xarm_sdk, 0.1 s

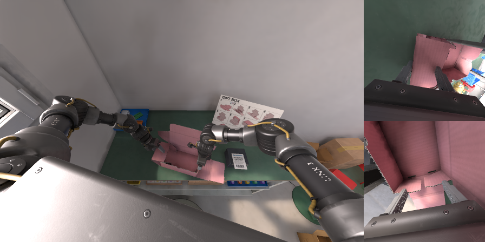R 428 -9 874, 1 0 -100, 100 0 1, 89. L 416 268 872, 1 -46 -89, -1 -89 46, 56. Base. Camera 119 25 1626, 60 18 -78, 29 -96 0
right.set_servo_cartesian([428.2, -9.1, 874.3, 179.4, 0.2, 90.2])
right.set_gripper_position(685)
left.set_servo_cartesian([416.2, 268.3, 872.5, 152.7, -0.9, -0.2])
left.set_gripper_position(432)
base.move(0.0, 0.0, 0.0)

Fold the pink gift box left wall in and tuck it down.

right.set_servo_cartesian([426.8, -9.1, 863.7, 180.1, -0.2, 90.7])
right.set_gripper_position(681)
left.set_servo_cartesian([417.5, 234.8, 874.7, 162.1, -1.4, -3.0])
left.set_gripper_position(422)
